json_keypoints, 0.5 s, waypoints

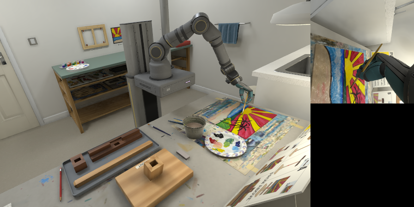R 456 287 59, 26 -39 -88, 83 56 0, 0, tips 13 35 105, 17 45 105, 3 46 106. Base. Camera 895 -626 551, -74 50 -45, 59 80 -10
{"arm": {"points": [424.8, 333.3, 164.4, 448.2, 280.9, 58.6, 464.7, 292.2, 58.6], "thumb": [13.3, 35.0, 104.7], "index": [17.2, 44.5, 104.6], "middle": [3.3, 46.1, 105.8]}, "base": [0.0, 0.0, 0.000]}

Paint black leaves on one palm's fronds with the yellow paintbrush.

{"arm": {"points": [436.4, 297.4, 176.8, 456.7, 243.8, 70.9, 473.8, 254.2, 70.8], "thumb": [11.8, 40.4, 102.8], "index": [17.0, 42.2, 103.8], "middle": [4.0, 41.5, 103.2]}, "base": [0.1, -0.2, -0.001]}
